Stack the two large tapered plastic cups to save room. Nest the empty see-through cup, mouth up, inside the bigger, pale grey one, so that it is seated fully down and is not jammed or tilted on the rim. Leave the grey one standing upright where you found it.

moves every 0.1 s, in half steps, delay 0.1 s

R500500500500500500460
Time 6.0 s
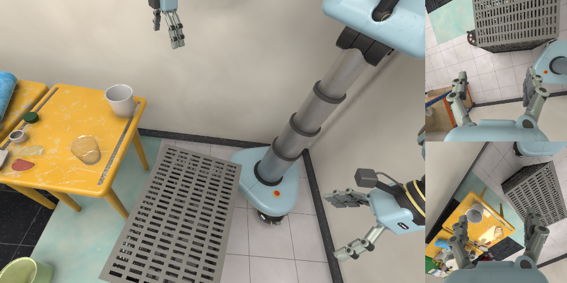C554 R470587422500600499566500425104e527553474 L577602276461592495535520591104e657576326

R493498493499492506460
R482498482497480514460
R471498469494468521460
R464500462495460528460
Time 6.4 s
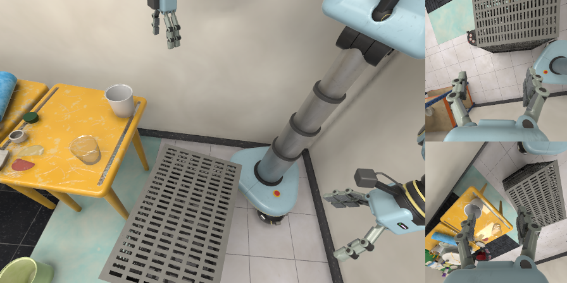C554 R468587420493600498573503432073e527554473 L577602276461592495535520591104e657576326

R460498458497458532500
R458498455499456532500
R456498455500456534500
R455498453502454534500
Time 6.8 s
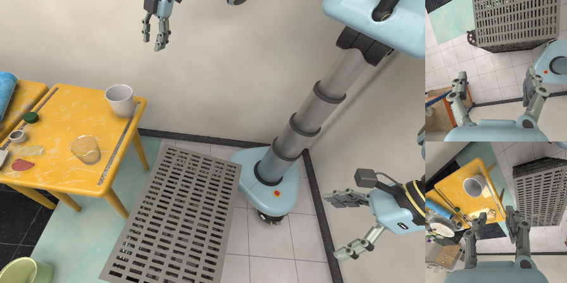C554 R459587411474596491588520457040e529557469 L577602276461592495535520591104e657576326

R455498453504454535500
R453498451508456535500
R453498451512456537500
R451496449516456538500
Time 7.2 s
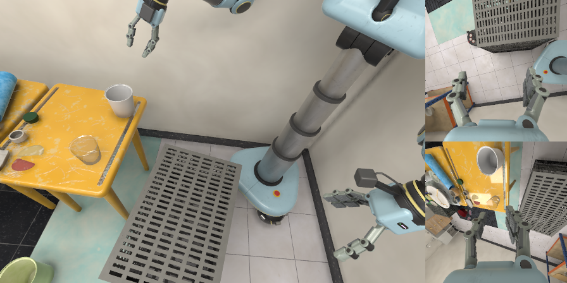C554 R449587401455588484589543488040e531562462 L577602276461592495535520591104e657576326

R451498449520458536500
R449498446524458537500
R449498446528458537500
R449496446532458538500
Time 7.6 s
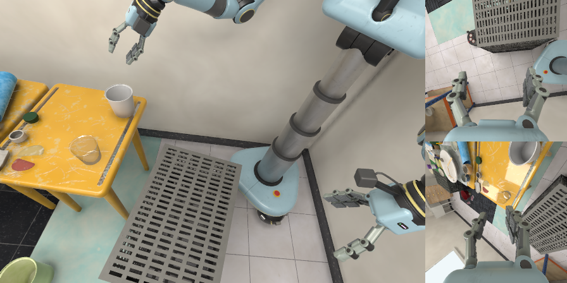C554 R438586390439577481574564522040e533565451 L577602276461592495535520591104e657576326

R449498446538458536500
R451498447543460535500
R451498447545460533500
R451496449547462531500
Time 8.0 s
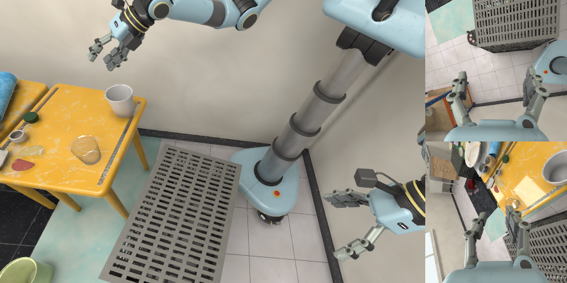C554 R427586380427566481545567559040e533565437 L577602276461592495535520591104e657576326

R453498449551462530500
R455498449555462528500
R455498451558460526500
R455498451558460522500
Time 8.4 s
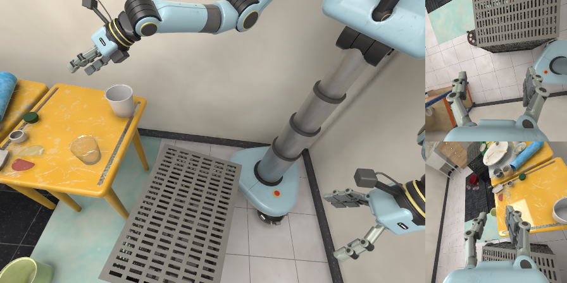C554 R417586369419557484513544589040e530559424 L577602276461592495535520591104e657576326

R459500453559462516500
R460500456559464510500
R468500462552468501500
R478500476539478496500
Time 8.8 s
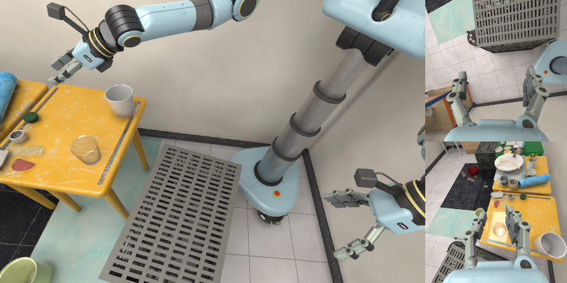C554 R408586360418555486485503599040e523547412 L577602276461592495535520591104e657576326

R489500489523488494500
L502498502
R502498500502498498500
hold
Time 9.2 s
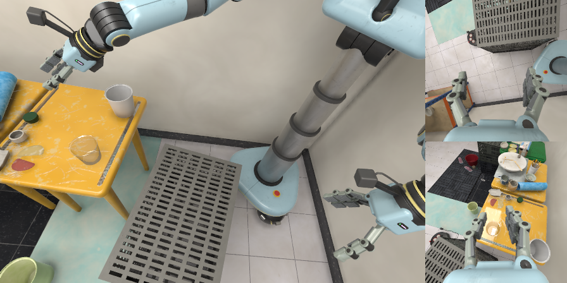C554 R406586357421560487477490597040e517533405 L577602276461592495535520591104e657576326

R500498500
hold
hold
hold
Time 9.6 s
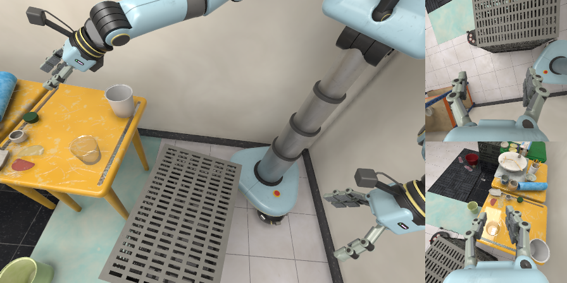C554 R406586357421560487477490597040e517533405 L577602276461592495535520591104e657576326

L500500500
Re502510502 L500506500e500506500
Re504524504 L500512500e500514500
Re505536507 L502520502e500522500
R500496502e505542507 L502524500e500526500
Re503546506 L502530500e500532498
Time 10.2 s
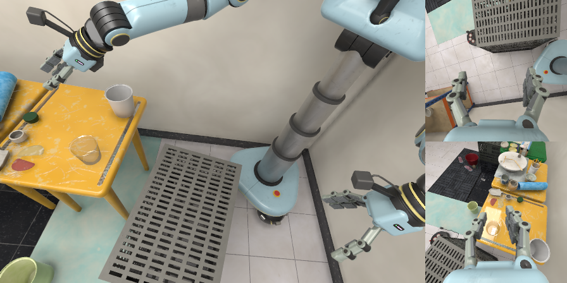C554 R406586357421560487477490597040e518537406 L577604276461592495535520591104e657579326

Re504546504 L500532500e500536498
Re502548504 L500536500e500540500
Re500546502 L500540500e500542500
Re500546502 L502542502e500544500
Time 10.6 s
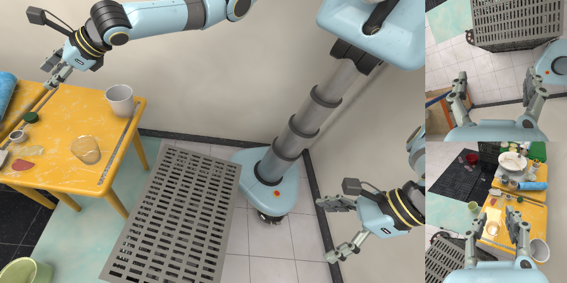C554 R406586357421560487477490597040e519547407 L577611275461592495535520591104e657586326

Re498544502 L502542502e500544500
R500498500500502500500e498542500 L500542500e500544500
Re496540500 L500542500e500544498
Re496540500 L500540500e498542496
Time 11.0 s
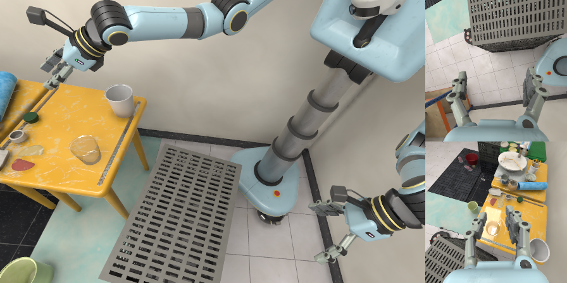C554 R406586357421560488477490597040e518556408 L577621276461592495535520591104e657595326

R502500502e496536500 L500534500e500538498
Re496530500 L500530500e500532498
Re496522500 L502524500e500526500
R500500500e496518500 L502520500e500522500
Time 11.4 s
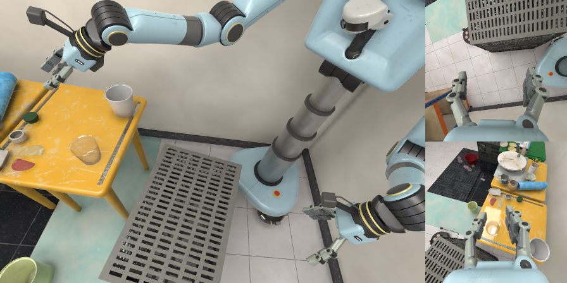C554 R406586357421560488477490597040e517564407 L577628276461592495535520591104e657603326

Re498512500 L500514500e500516500
L500508500
hold
hold
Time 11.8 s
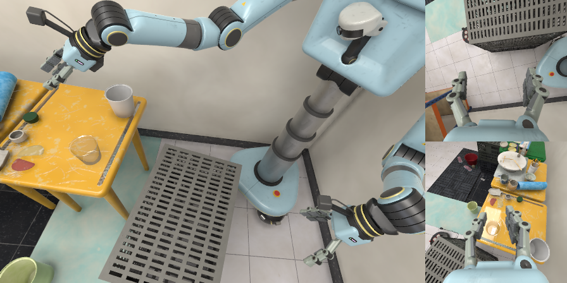C554 R406586357421560488477490597040e517567407 L577631275461592495535520591104e657607326

hold
hold
R500508500e500508500 L500506502e500506500
R500516500e500518500 L500516502e500516500
R502528500e500530500 L500526502e500528500
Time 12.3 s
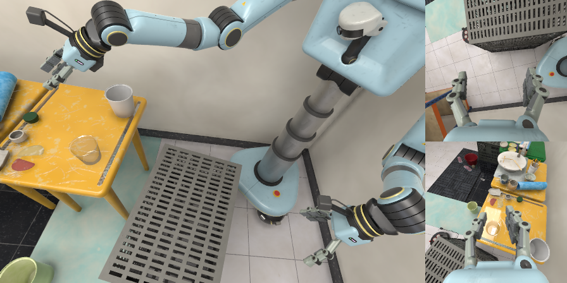C554 R406586357421560488477490597040e517567407 L577632275461592495535520591104e657607326

R500536500e500540502 L500534500e500536498
R500546500e500548502 L502544500e502542500
R500552502e500550502 L502554500e502546502
R502552502e500550502 L502552500e502544502
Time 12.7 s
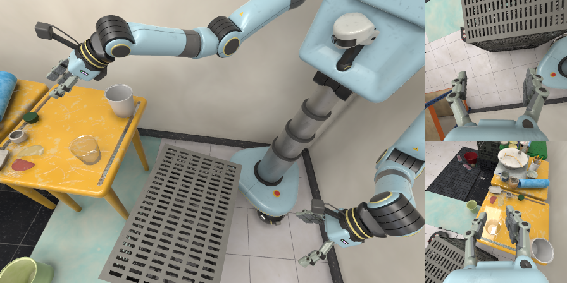C554 R406594357421560488477490597040e517575407 L577639276461592495535520591104e658614326

R502546500e500548500 L500546500e500542500
R500538500e498546500 L500538500e500542498
R500540500e498546500 L502540500e500544498
R500542502e498548500 L502542500e500544498
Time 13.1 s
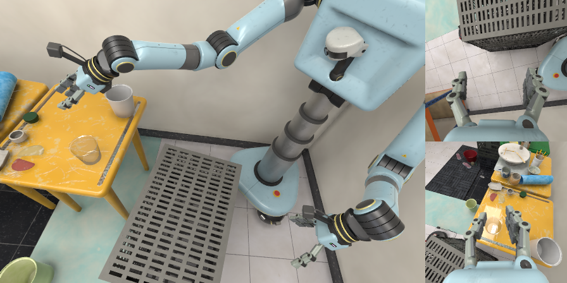C554 R406604357421560488477490597040e517585407 L577650276461592495535520591104e658623326

R502542500e498548500 L500540502e500544498
R502542500e498548500 L500540502e498544498
R500542500e498548500 L500540500e500544498
R500542502e496548500 L502544500e500544498
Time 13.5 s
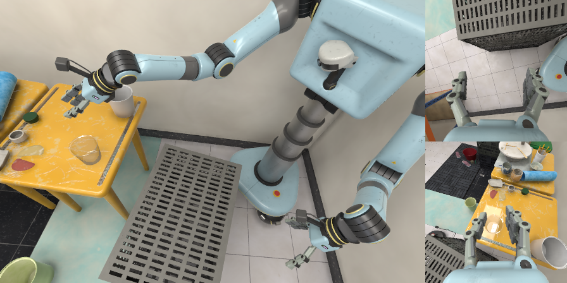C554 R406614357421560488477490597040e517595407 L577658276461592495535520591104e658632326

R500538500e496548500 L500542500e500544498
R502542500e496550500 L500542502e500544498
R500542500e496550500 L500540500e500544496
R500542502e496550500 L502540500e500544496
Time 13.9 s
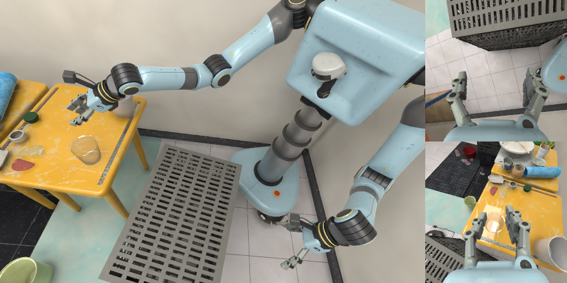C554 R406622357421560488477490597040e516606407 L577668276461592495535520591104e658641326

R500542502e496550500 L500542500e500544496
R502540500e496550500 L500542500e498544498
R500540500e496550500 L500542500e500544498
R500540500e496550500 L502540500e500544496
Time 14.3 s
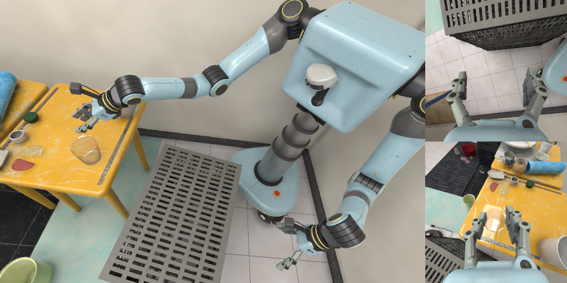C554 R406632357421560488477489597040e516616407 L577676276461592495535520591104e658651325

R500540502e496550500 L502540502e500544496
R502532502e494550499 L500534500e499544494
R502524500e494546499 L500526500e497542492
R500512500e494530499 L500516500e499528492
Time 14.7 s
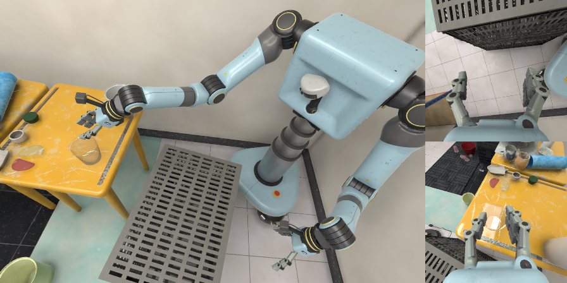C554 R406640357421560488477489597040e515627407 L577685276461592495536520591104e659660324

L500504500
hold
hold
hold
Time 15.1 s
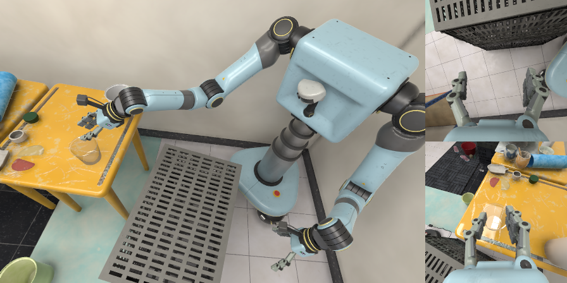C554 R406641357421560488477490597040e514631407 L577686276461592495535520591104e658663323

hold
R484516496501500494500
R469536491501500486500
R461548488504500482500
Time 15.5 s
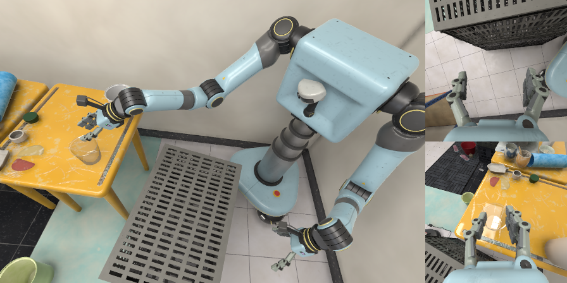C554 R405642357422561488477490597040e513629407 L577686276461592495535520591104e658663323

R465552490504498484500
R475552493501498490500
R484550496
R492542497
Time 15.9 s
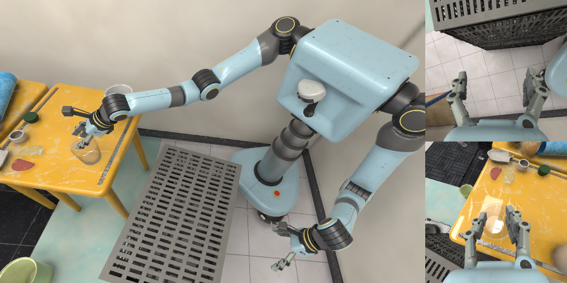C554 R397653355429569489476490597040e507615402 L577686276461592495535520591104e658663323

R498528498500500500522
R500514500
hold
hold
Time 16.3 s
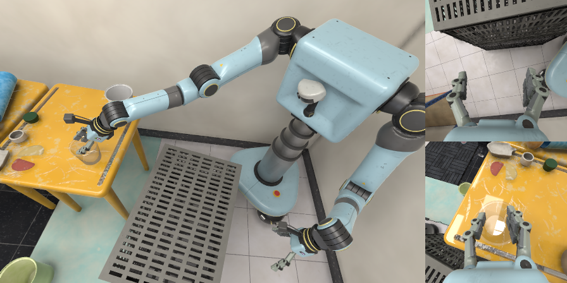C554 R396659355429570489476491597050e506611400 L577687276461592495535520591104e659663323

hold
hold
hold
hold
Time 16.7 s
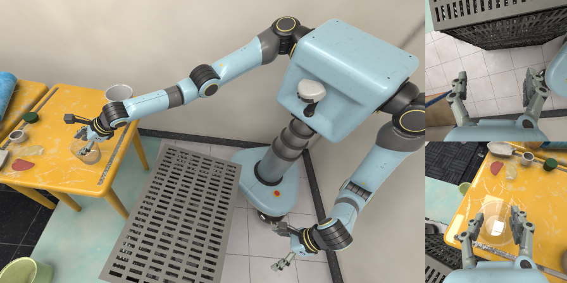C554 R396660355429570489476491597059e506611400 L577687276461592495535520591104e659663323

R501474506
R503448514500502500500
R508428537500504500500
R512422556500504500500
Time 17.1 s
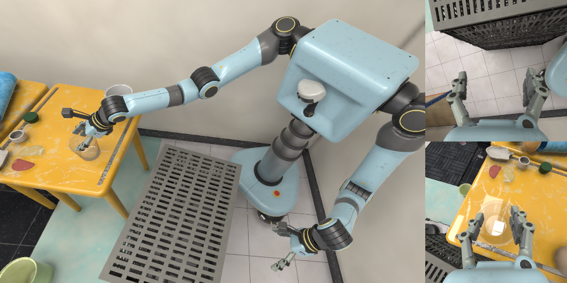C554 R397653357429570490477491597059e506614402 L577687276461592495535520591104e658663323

R513422566500504500500
R513424566500506500500
R515432568500506500500
R515442572500506500500
